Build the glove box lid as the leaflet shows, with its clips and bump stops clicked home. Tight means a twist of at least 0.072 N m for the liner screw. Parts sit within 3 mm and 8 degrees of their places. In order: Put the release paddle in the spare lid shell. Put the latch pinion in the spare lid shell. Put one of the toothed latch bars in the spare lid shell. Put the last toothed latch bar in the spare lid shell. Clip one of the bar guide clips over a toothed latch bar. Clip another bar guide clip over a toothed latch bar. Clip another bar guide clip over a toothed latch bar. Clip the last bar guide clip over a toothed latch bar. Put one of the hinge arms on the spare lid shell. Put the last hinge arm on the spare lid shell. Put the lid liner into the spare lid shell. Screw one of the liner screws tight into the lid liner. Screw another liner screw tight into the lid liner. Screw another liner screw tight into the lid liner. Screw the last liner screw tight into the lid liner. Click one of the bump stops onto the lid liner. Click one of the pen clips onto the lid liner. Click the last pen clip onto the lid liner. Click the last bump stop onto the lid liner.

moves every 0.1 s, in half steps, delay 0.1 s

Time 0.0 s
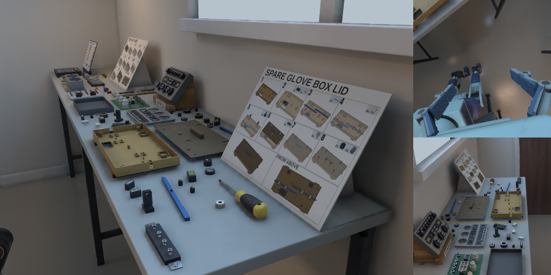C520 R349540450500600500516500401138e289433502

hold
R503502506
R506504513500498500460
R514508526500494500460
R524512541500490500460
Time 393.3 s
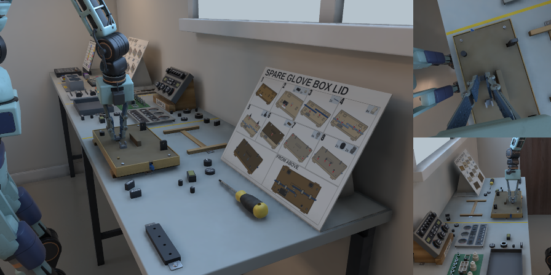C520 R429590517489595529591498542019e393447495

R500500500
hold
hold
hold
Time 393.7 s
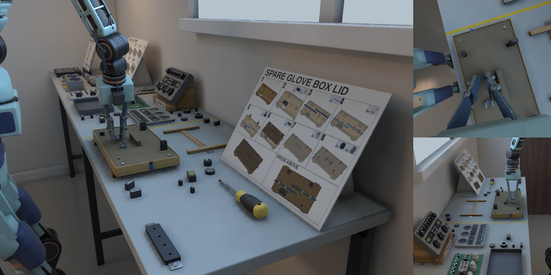C520 R429590517489595529591498542019e393447495

hold
hold
hold
R500502498
hold
hold
R500504498
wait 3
R500508498
hold
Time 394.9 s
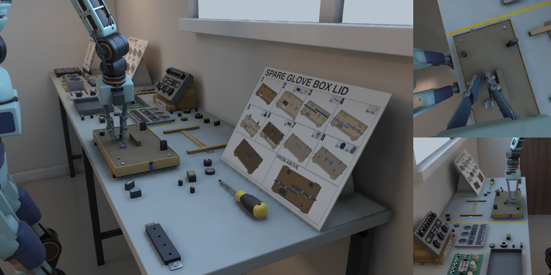C520 R429590517489595529591498542019e394447495

R500500500500500500500
hold
hold
hold
hold
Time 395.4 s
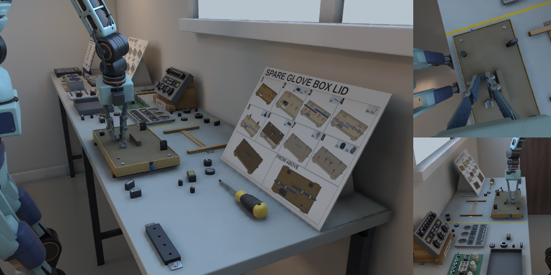C520 R429590517489595529591498542019e393447495

hold
R500500500498500500510
R500500500498500500508
hold
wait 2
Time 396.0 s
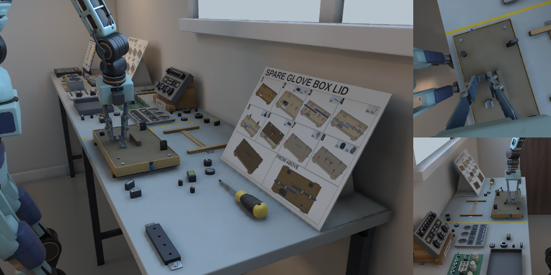C520 R429590517489595529591498542028e393447495

hold
R500502500494500497500
R500502502487500494500
R497502504481498493500
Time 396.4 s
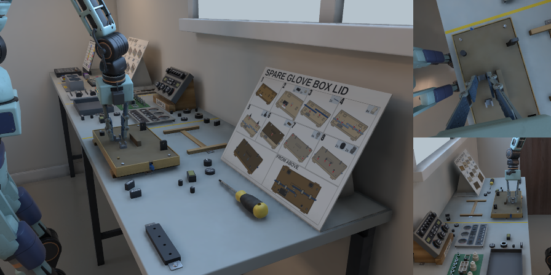C520 R429590517491597524591498542028e392446498

R497502506477498492500
R499502504477500492500
R497504504477500492500
R497504504479498493500
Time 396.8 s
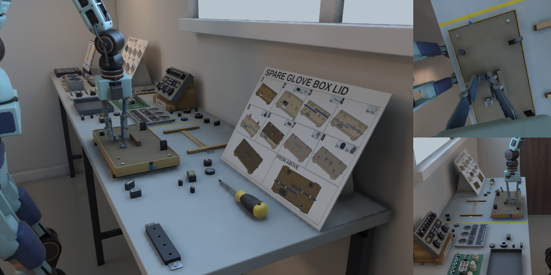C520 R428591518496600508590500543028e388444508

R499502504483498493500
hold
hold
hold
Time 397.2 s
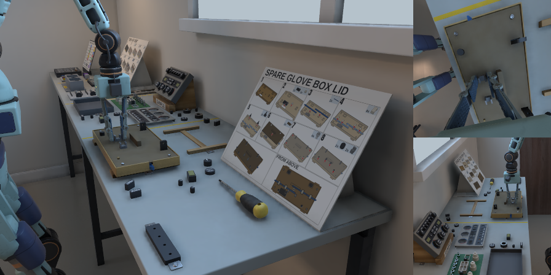C520 R428591518499600500590501544028e386444514

R500500500500500500473
hold
hold
hold
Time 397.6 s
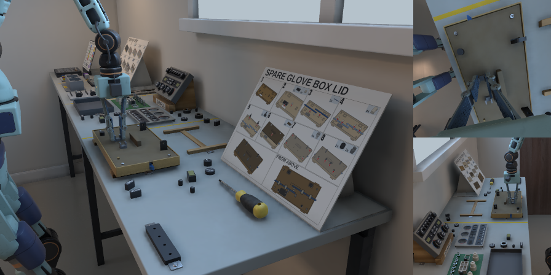C520 R429591518499600500590501544020e386444514

hold
hold
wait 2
R500504500
R500510500
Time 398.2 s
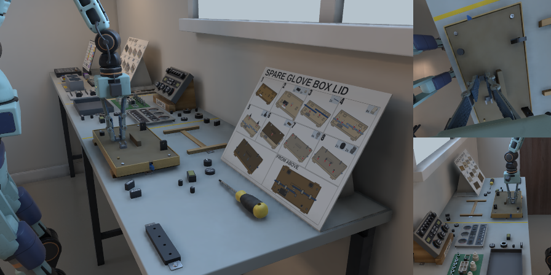C520 R428591518499600500590501544019e386444514

R500514500
R500518500
hold
hold
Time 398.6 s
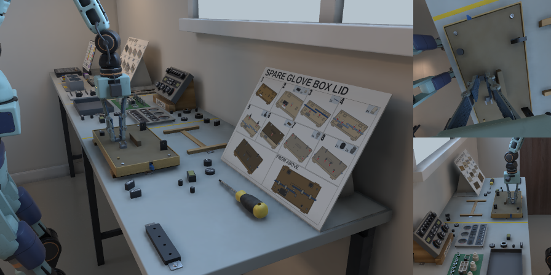C520 R429591518500600500590500544019e387444514

R500512500
R500506500
R500502500
R500500500
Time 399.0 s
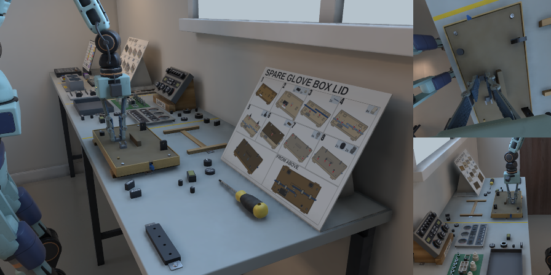C520 R429591518499600500590501544019e387444514

hold
hold
R500498500
R500496500
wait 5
R500492500
hold
hold
R500500500
hold
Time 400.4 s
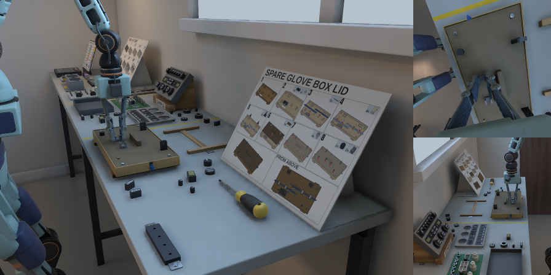C520 R429591518499600500590501544019e387444514

hold
hold
R498500500500500500510
R500500500500500500509
hold
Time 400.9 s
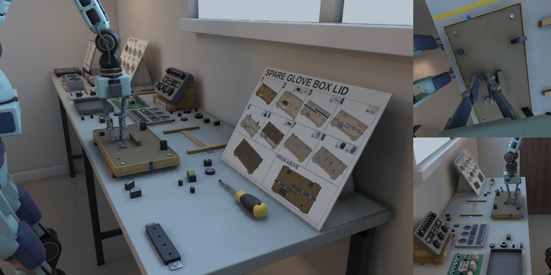C520 R429591518500600500590500544025e387444513

hold
R498500500
hold
hold
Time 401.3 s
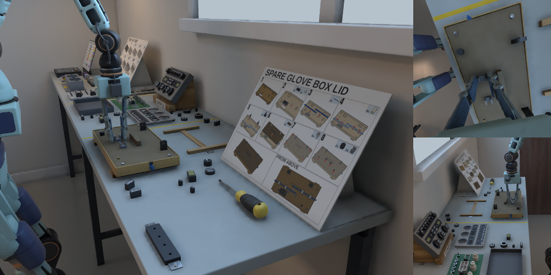C520 R428591518499600500590501544028e387444513

hold
hold
R500502500
R500504500
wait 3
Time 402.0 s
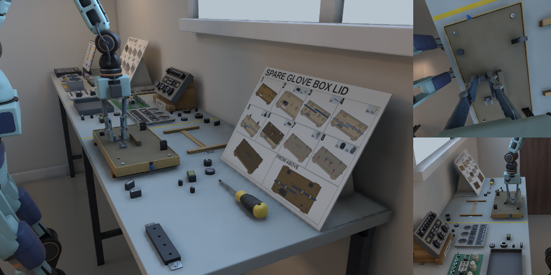C520 R428592518499600500590501544028e387444514

R500488500
R500474502
R504460511
R508456524
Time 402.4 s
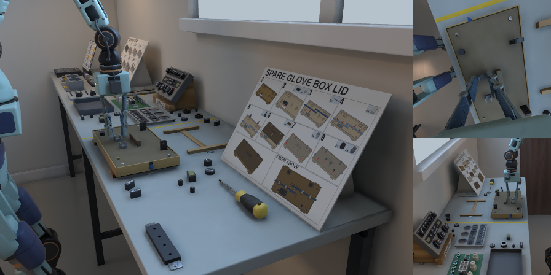C520 R429586519500600500590500544028e383442513

R522468552
R533480582
R540492604
R545498612
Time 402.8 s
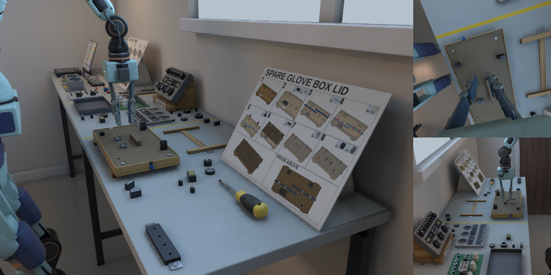C520 R435581535499600499590501544028e383443519

R547500613
R545500610
R545500614
R545502612e525542561
